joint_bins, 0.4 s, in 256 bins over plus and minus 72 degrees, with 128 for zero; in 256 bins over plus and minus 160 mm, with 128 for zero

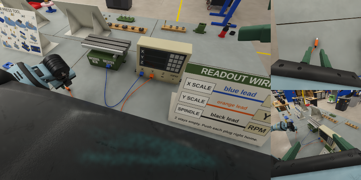R joints 80 48 -25 134 -91 78 17, 354 -125 493, 52 74 -44, 85 -50 16, 110. L joints 8 65 -10 118 -142 98 -84, 345 513 78, 14 42 -90, 94 -34 -1, 28. Torso joints 520. Base. Head 17 54. Camera 78 22 575, 57 18 -80, 30 -95 0

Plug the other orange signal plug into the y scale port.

128 128 128 128 128 128 128 255 128 126 126 115 126 117 124 64 128 128 128 128 128 128
